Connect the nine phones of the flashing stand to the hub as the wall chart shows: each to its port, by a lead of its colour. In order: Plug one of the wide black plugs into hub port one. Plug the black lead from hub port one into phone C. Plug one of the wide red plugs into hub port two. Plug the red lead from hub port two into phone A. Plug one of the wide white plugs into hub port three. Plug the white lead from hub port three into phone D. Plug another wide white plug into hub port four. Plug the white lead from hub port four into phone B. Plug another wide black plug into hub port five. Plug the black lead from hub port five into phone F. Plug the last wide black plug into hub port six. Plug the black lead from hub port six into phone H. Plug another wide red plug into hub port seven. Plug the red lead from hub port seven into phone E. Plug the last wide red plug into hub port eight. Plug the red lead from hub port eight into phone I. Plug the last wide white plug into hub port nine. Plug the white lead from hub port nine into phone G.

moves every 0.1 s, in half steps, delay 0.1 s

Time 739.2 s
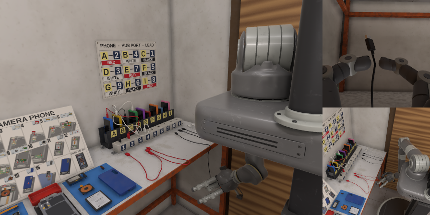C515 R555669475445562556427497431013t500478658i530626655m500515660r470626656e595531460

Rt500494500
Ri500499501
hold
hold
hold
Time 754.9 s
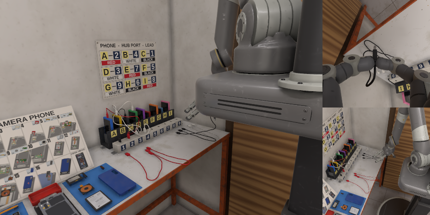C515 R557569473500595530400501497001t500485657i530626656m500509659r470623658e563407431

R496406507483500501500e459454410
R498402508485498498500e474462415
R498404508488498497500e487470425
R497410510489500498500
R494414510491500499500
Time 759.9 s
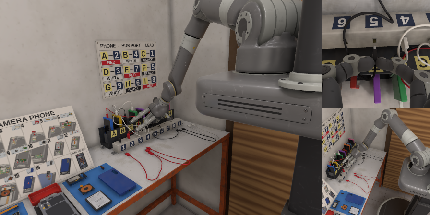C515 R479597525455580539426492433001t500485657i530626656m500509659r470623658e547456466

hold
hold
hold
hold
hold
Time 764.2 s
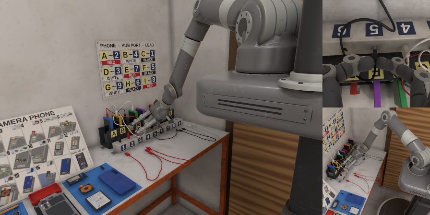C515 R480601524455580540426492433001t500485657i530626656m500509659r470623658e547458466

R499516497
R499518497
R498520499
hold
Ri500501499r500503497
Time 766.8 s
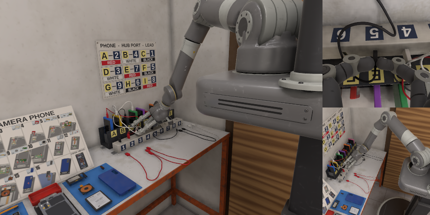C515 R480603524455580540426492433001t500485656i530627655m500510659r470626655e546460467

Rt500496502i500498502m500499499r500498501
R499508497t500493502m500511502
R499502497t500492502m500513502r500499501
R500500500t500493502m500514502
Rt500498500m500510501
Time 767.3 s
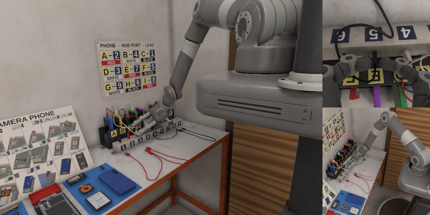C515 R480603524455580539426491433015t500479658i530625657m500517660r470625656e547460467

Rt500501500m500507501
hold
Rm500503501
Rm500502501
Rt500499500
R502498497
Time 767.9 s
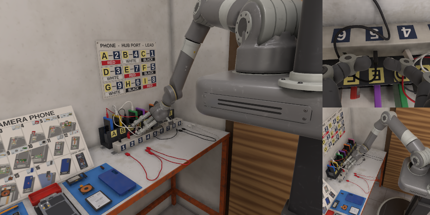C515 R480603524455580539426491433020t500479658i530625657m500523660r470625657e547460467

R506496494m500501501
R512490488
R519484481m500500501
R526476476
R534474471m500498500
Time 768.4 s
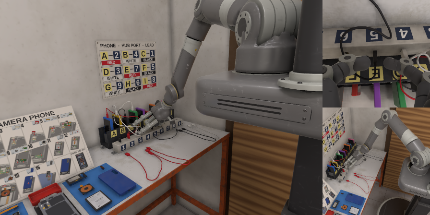C515 R483601521455580539426491433021t500478658i530625657m500523661r470625657e548457466

R535472469
R531474472m500498499
R522480478
R514488488
R509496493
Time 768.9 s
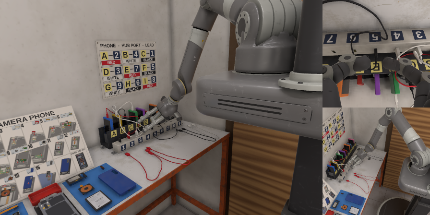C515 R491593514455580540426492433019t500478658i530624657m500521660r470625657e553447463

hold
hold
hold
hold
R509498493499500497500t500496500m500503500
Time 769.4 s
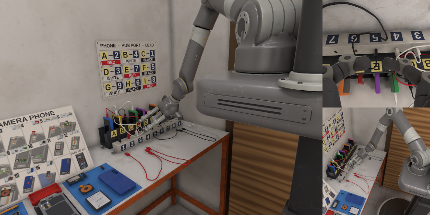C515 R492593513455580540426492433019t500478658i530624657m500521660r470625657e554446463

R519496484496498495500
R535492469490498489500t500496500m500503500
R552488464487498483500
R562484463485498479500
R570482465480498474500
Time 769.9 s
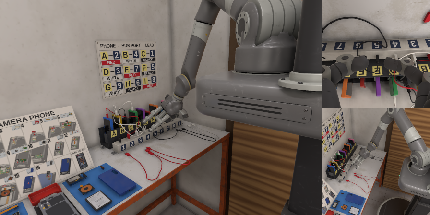C515 R500591507461586534426493433026t500474658i530624657m500524660r470625657e554440460

R572480478477496472500
R565480492477496472500
R561482511477496472500
R555482526477496472500e500502500
R544484536478498475500e489512507
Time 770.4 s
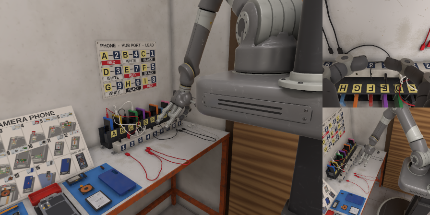C515 R519586502483597515428498431027t500474658i530624657m500524660r470625657e557432455

R530486539480498479500
R522490534486498485500
R512494526493500489500
R506498513497500493500
hold
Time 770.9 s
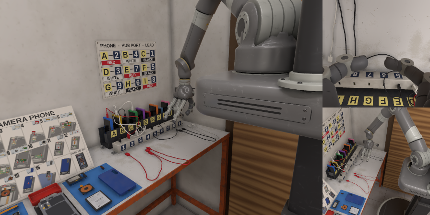C515 R528583511500600500429500430027t500474658i530624657m500524660r470625657e555435457

hold
hold
R497500510500502500500
R495502520500504500500
R492506533500506500500
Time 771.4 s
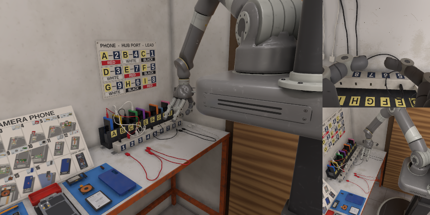C515 R527583513500600500428500430027t500474658i530624657m500524660r470625657e555436458

R488510547500510500500
R485514561500512500500
R483516567500514500500
R484514562502514501500
R485510552502510501500
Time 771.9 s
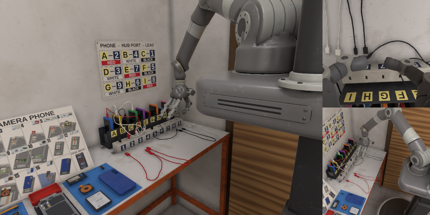C515 R523587528500600499421500439027t500474658i530624657m500524660r470625657e552447463

R492506537503508499500
R496506523
hold
R499500502500500500500
hold
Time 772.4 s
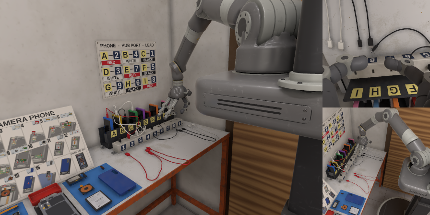C515 R522588535500600500418500443027t500474658i530624657m500524660r470625657e549455466

hold
R501500494502496501500
R503500488502492501500
R504502477503486499500
R506504471504478498500
R508504463505472499500
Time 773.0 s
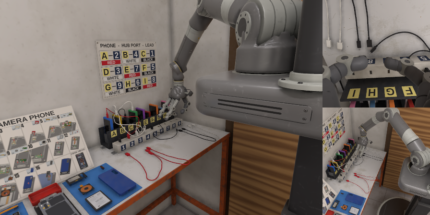C515 R522588533500600501422501437027t500474658i530624657m500524660r470625657e550452465

R511506458505470499500
R509506461504468498500
R506506464504466498500
R505506468504466498500
R506506471504468498500
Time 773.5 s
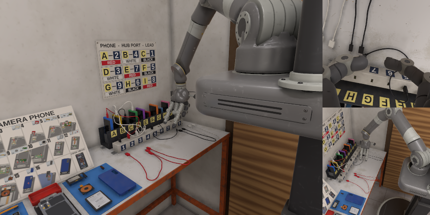C515 R524590522501600506444506417027t500474658i530624657m500524660r470625657e552445462

R505504475505468496500
R504506477505468496500
R502506480505468496500
R503506483505468496500
R503506483505468496500
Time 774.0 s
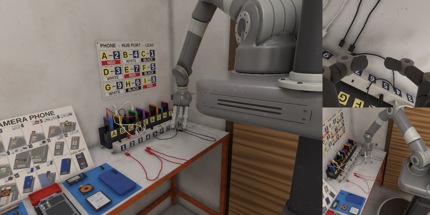C515 R526592516502599511474512404027t500474658i530624657m500524660r470625657e552441460

R502506485505468496500
R501506487504468493500
R502506489504468493500
R500506493506468494500
R501506494506468494500
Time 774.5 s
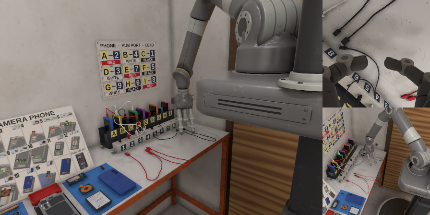C515 R526594512502599517506516402027t500474658i530624657m500524660r470625657e549439459

R500506496504468493500
R499506497504468493500
R499506497505468491500
R500506500505468491500
R498506503505468491500
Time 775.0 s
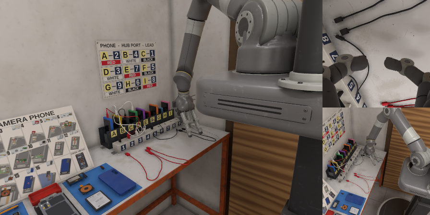C515 R527595511503597522538519410027t500474658i530624657m500524660r470625657e544439458

R497506505505468491500
R496506507505470491500
R495506509503470490500
R496506511503468490500
R499506513506470490500
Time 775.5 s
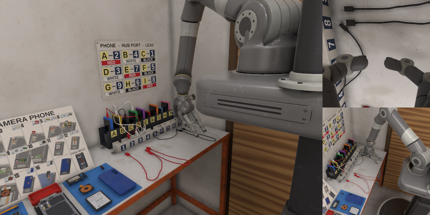C515 R525597513503596527566518427027t500474658i530624657m500524660r470625657e536440457

R495506513506470490500
R491504515504468489500
R495504520504470489500
R496506523504470489500
R491506523504468489500
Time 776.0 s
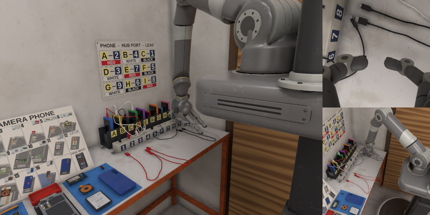C515 R524599517504595532586513451027t500474658i530624657m500524660r470625657e526443455

R491506527504470489500
R490506532505470487500
R493506535505470487500e488520504
R490506536504474489500e463528492
R490504536503476490500e445534483
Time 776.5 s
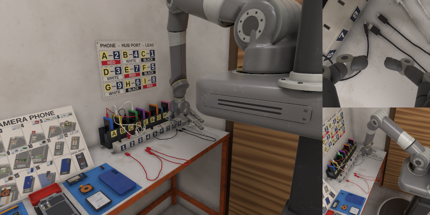C515 R522601525504593537598504480027t500474658i530624657m500524660r470625657e519449454

R485508533503478490500e468530495
R491518530503480490500e493528508
R496524523502484492500e504526512
R495526516503492495500e514522515
R495524509501496498500e519518516
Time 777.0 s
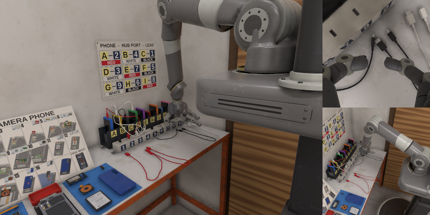C515 R520605533504591540600495500027t500474658i530624657m500524660r470625657e511458453

R498518503e521510515
R501512503e521504512
Re510502506
hold
hold
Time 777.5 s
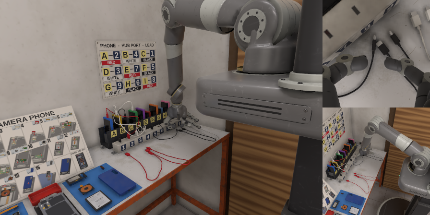C515 R520610535505591541600494502027t500474658i530624657m500524660r470625657e515461456

hold
R500506500
R498512499
R498520499
R499524502
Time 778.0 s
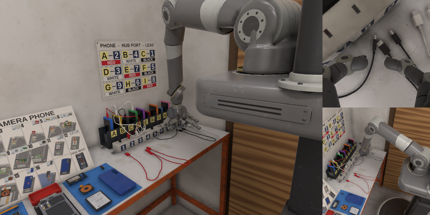C515 R519611534504591541600494502027t500474658i530624657m500524660r470625657e515462457

R500524500
R500520500
R499514502
R498510499
R498506499
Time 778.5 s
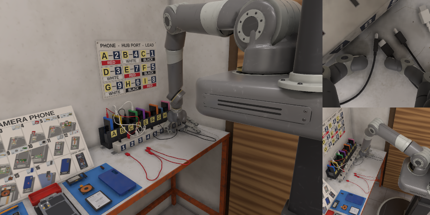C515 R519617535504591541600494502027t500474658i530624657m500524660r470625657e516467459

hold
R501504498500500500500
Rm500501501
Rt500499501
Rt500505501m500497501
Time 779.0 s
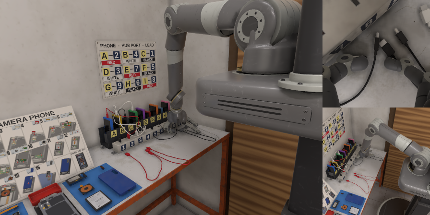C515 R519617535504591541600494502026t500474657i530624657m500523660r470625657e517467459

Rm500496501
Rm500495500
Rt500504500m500495500
Rm500495500
Rm500495500
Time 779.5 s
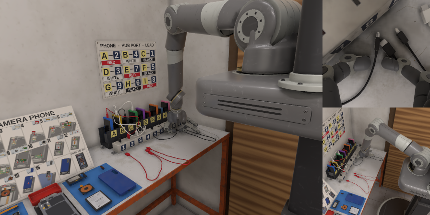C515 R519617535504591541600494502015t500479658i530624657m500518660r470625657e517467459

Rt500503500m500495500
Rt500503500m500495500
Rt500504500m500495500
Rt500504500m500495500
Rt500504501m500495500
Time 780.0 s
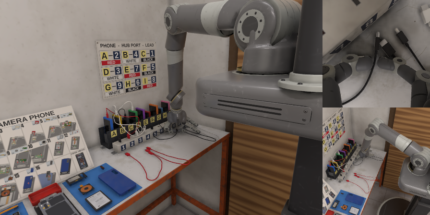C515 R519617535504591541600494502005t500483657i530624657m500511660r470625657e517467459

Rt500504501
Rt500504501
Rt500504500m500495500
Rt500504500
Rt500505500
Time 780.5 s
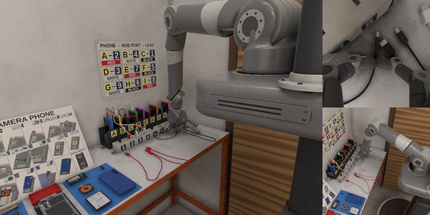C515 R519617535504591541600494502000t500487658i530624657m500507661r470625657e517467459

Rt500503498m500494496r500499501
Rt500508494i500497503m500485490r500494505
Rt500513491i500493506m500478484r500493506
Ri500503497r500503497
Ri500504496r500507494
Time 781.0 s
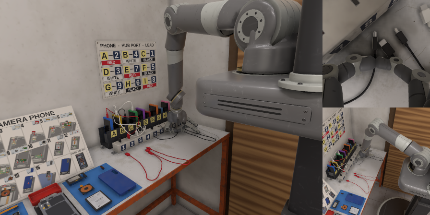C515 R519617535505591541600494502000t500488658i530621661m500506661r470622659e517467459

Rr500510491
Rr500505495
Rr500500501
Rr500497504
hold
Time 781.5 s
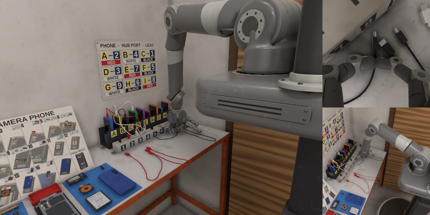C515 R519617535504591541600494502000t500488658i530626656m500506661r470630652e517467459

hold
Rr500499501
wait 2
R500496500
R500488500
R500476500
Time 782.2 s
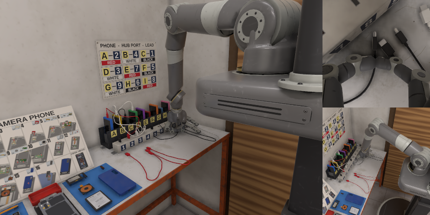C515 R519616535504591541600494502000t500488658i530626656m500506661r470626655e517467459

R500470500
R500464500
R501464498
R500476500
hold
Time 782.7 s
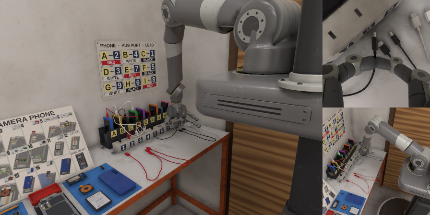C515 R519607535504591541600494502000t500488658i530626656m500506661r470626656e515460456

hold
R502500501
hold
hold
hold
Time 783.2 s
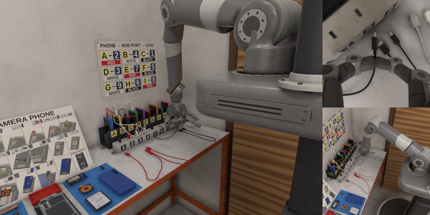C515 R519607534504591541600494502000t500488658i530626656m500506661r470626656e514459456

hold
R505488496
R508474491
R513458487
R519450481
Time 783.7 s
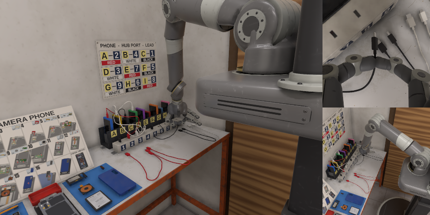C515 R520603533505591541600494502000t500488658i530626656m500506661r470626656e516456455

R516456484
R512470488
R504488493
hold
hold
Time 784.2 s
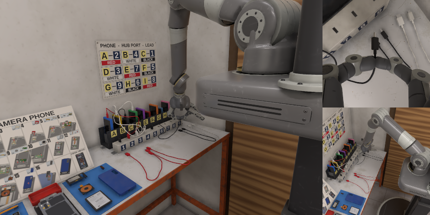C515 R523595530504591541600494502000t500488658i530626656m500506661r470626656e520446453

hold
hold
hold
hold
hold
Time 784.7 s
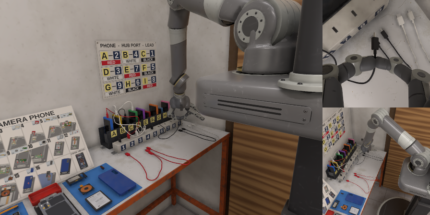C515 R523595530504591541600494502000t500488658i530626656m500506661r470626656e520446453

R501496498502504501500
R502494497501508503500
R504490493501516505500
R503486490504522509500
R506484490503528511500
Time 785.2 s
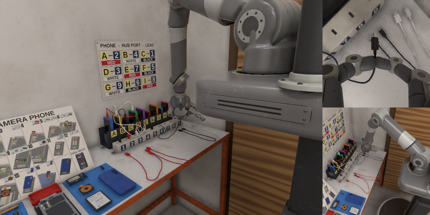C515 R524593529505591542600497493000t500488658i530626656m500506661r470626656e520445452

R510482487502532513500
R504480486503532514500
R508480486503534514500
R511482486503534514500
R509482485504532512500
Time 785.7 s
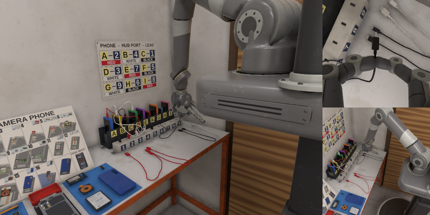C515 R526588526507590543592511462000t500488658i530626656m500506661r470626656e525438451

R510484483502532513500
R510484483502532513500
R509484482502532513500
R511482481502534513500
R511484481501534510500
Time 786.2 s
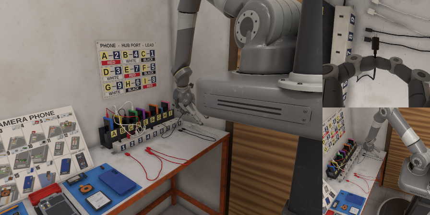C515 R529583521509590542573523436000t500488658i530626656m500506661r470626656e533432450

R511484481501532510500e514482492
R510486480500532512500
R511486481500534512500
R512486479500534512500
R509486477500532512500
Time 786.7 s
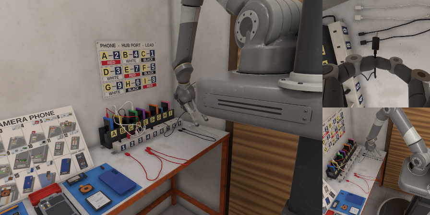C515 R532579515513591540545530416000t500488658i530626656m500506661r470626656e536427448

R509486477500532512500
R511488478501532510500
R511488478499532509500
R509488477498534511500
R509486477497534512500e526484492
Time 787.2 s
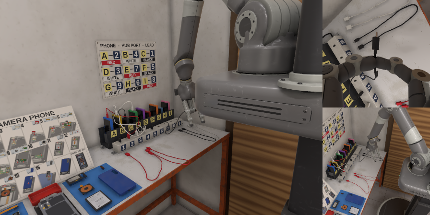C515 R535575509515592535513534407000t500488658i530626656m500506661r470626656e539422445

R508486475497534512500e527484493
R508488475498534511500e523486493
R507490476498534511500
R503490476497534512500
R505488475496534511500
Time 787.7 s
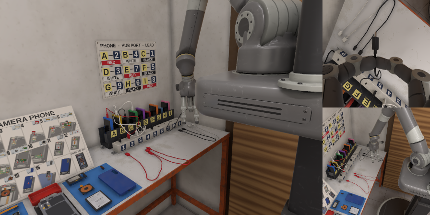C515 R536571502515595529477532408000t500488658i530626656m500506661r470626656e545418442

R503488476497534510500
R503488476497534510500
R501488475496534511500
R500488477496534511500
R500490477496532511500
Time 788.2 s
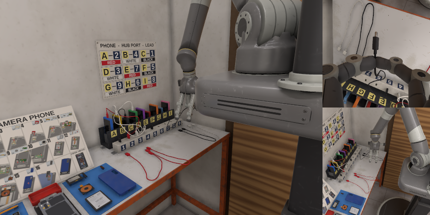C515 R537568495513597521445525421000t500488658i530626656m500506661r470626656e551415440

R500490477496532511500
R495488478496534511500
R496488479493534512500
R495488478493532512500
R495488478494532510500
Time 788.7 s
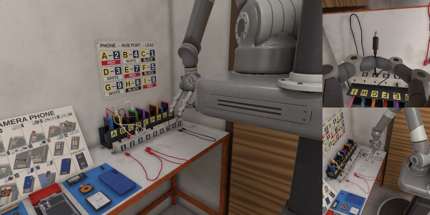C515 R536565489508599513420514442000t500488658i530626656m500506661r470626656e556412437

R490488478493534512500
R488488481495532513500
R493488484494528510500
R493490484493524508500
R496494488494518506500
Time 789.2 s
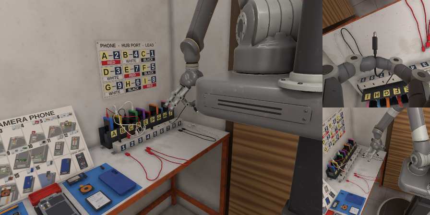C515 R534561483501600506405503468000t500488658i530626656m500506661r470626656e561409434

R497496493498510503500
R499498497499504502500
hold
hold
R500500500
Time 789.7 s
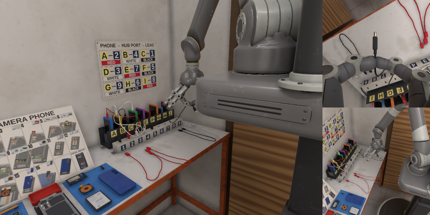C515 R533561482499600505403500475000t500488658i530626656m500506661r470626656e563409433

R501502498
R504508498500502500500
R510518495502504501500
R520534491502504501500
R527548486503506499500
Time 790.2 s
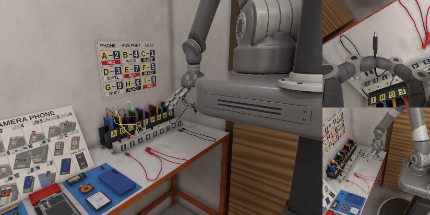C515 R535564481499600505403500477000t500488658i530626656m500506661r470626656e563409434

R535562481504508500500
R538570479506510501500
R540574480506510501500
R539576481509510501500
R536576482513510501500
